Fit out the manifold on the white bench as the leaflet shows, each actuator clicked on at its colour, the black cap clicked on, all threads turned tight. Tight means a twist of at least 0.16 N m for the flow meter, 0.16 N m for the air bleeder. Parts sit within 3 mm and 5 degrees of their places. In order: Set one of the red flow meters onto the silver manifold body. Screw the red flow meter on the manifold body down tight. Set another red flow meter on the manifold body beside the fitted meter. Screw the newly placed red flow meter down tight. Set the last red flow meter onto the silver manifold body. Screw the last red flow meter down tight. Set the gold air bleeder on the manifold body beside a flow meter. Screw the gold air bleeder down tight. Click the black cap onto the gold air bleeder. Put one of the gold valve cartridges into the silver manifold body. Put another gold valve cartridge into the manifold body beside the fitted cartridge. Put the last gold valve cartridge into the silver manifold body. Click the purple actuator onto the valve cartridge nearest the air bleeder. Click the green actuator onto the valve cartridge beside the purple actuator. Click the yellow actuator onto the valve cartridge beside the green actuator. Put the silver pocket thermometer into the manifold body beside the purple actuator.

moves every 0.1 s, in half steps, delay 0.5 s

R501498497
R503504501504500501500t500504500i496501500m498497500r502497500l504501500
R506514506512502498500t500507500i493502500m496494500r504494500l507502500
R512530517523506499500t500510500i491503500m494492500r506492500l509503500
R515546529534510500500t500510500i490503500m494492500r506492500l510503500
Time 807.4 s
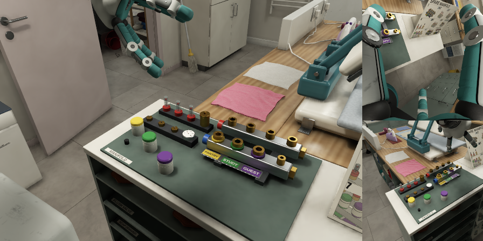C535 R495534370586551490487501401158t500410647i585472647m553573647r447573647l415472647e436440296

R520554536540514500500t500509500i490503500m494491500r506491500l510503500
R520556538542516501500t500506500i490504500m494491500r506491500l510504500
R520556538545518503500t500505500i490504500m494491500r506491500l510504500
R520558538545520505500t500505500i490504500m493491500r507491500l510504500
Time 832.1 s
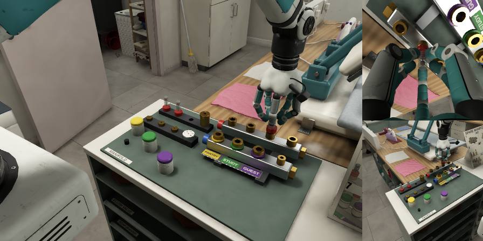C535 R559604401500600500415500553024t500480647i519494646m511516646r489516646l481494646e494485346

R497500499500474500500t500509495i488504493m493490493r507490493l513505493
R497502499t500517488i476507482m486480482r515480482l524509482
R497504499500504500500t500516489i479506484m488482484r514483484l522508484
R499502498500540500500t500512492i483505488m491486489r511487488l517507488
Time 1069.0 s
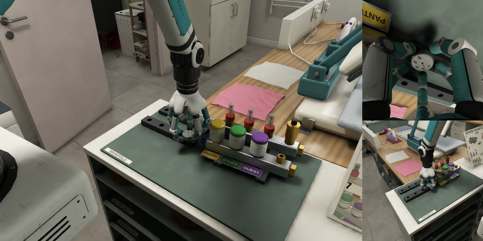C535 R501624412500600500448500586047t500469646i530490647m518525647r481525646l470490646e471479360

Rt500509496i485505492m491487492r509488493l514505493
Rt500519490i473509483m483477483r516478484l526509484
Rt500520488i471510481m482476481r517477482l528509482
Rt500514493i480507489m488483489r512484490l520506489
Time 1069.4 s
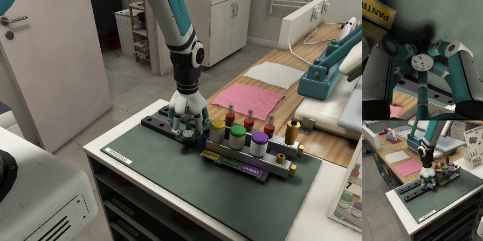C535 R501624412500600500447500585037t500473647i525492647m515521647r484521647l474492647e471479360

hold
Rt500514493i478507488m487482488r513482489l522506488
Rt500515492i478508487r513482488l523506487
hold
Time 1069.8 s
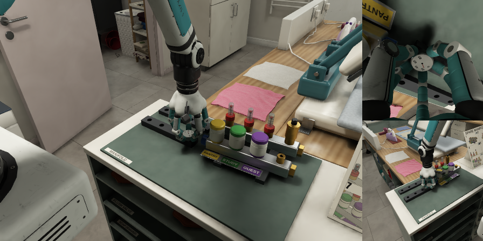C535 R501624412500600500447500585033t500475645i523492646m514519646r486520645l476493646e471479360

hold
R501476496
R501454496
R501434496502496499500
R505424494500494500500
R515420489500490500500
R529424480500488500500t500516491i476508486m485480486r514480486l525506486
R551434467500486500500t500515492i478507487m486481488r513481488l523506487
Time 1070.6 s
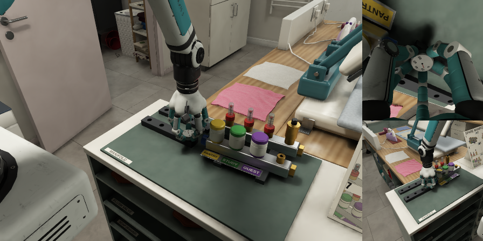C535 R501621412500600500447500585033t500475646i523492646m514519646r486520646l476492646e470475358

R568446456498486501500
R580464448498486501500t500516492i477508487m486481487
R587478444500486500500r514481487l524506486
R590486440500486500500
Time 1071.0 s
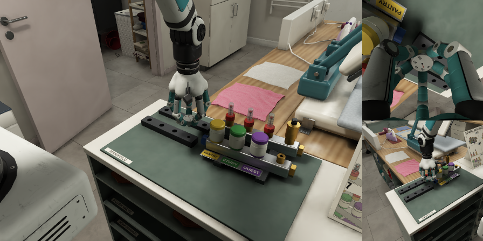C535 R503605411500600500442500582033t500475646i523492646m514519646r486520646l476492646e468466350

R590486440500486500500t500518490i474508484m484478484r515479485l527507484
R589486443499486498500t500517491i476508486m485480486r514480486l525507485
R589486443499486498500t500516492i477507487m486481487r513482488l523506487
R588486441500488500500t500517491i476508486m486480486r514480486l525506485
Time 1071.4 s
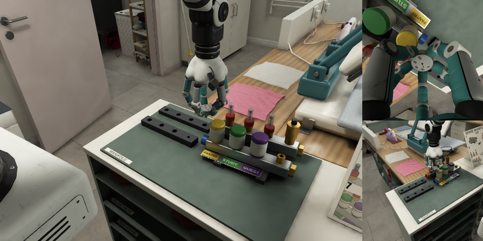C535 R518595402500600500434500575033t500475645i523492646m514519646r486520646l476492646e473463342

R589490443500488500500t500516492i477507487m486481487r513482487l524506486
R582504447499486498500
R570520455499486498500r513482488
R541530470499490498500t500517491i476508486m485480486r514480487l525506485
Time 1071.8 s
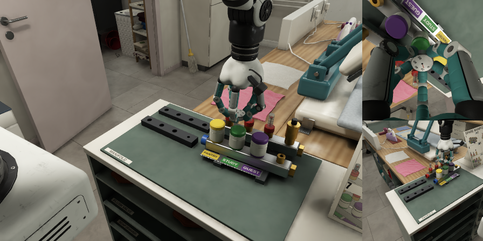C535 R535593391500600500427499569033t500475645i523492646m514519646r486520646l476492646e479463338

R515530487499492498500
R499518498t500519489i473509483m484477483r516478484l528507482
Rt500516492i477507487m487481487r513482488l524506487
hold
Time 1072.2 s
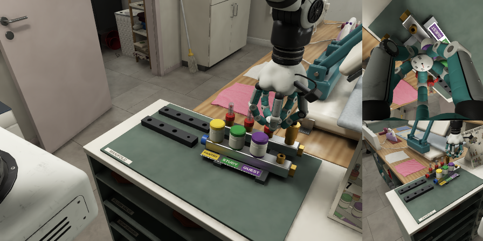C535 R555593378500600500420499560033t500475645i523492646m514519646r486520645l476492646e490469332

Rm486481487
R497502499l524506486
R497520499
R495538497
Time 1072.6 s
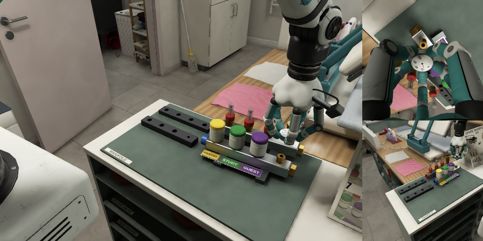C535 R559598376500600500417500556033t500475645i523492646m514519646r486520645l476492646e492471333

R497542497
R497536499
R499526498
R497516499
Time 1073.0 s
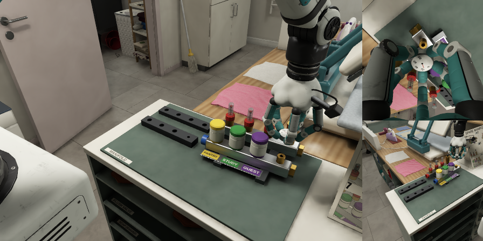C535 R559599376500600500417500556033t500475645i523492646m514519646r486520645l476492646e493472333

R499506498
hold
hold
hold
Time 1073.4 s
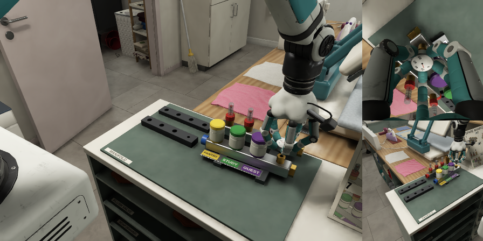C535 R558607376500600500417500556033t500475645i523492646m514519646r486520645l476492646e495476335

R497506499
R497514499
R499516498
R499512498t500512494i483506491m490486491r510486491l519504490
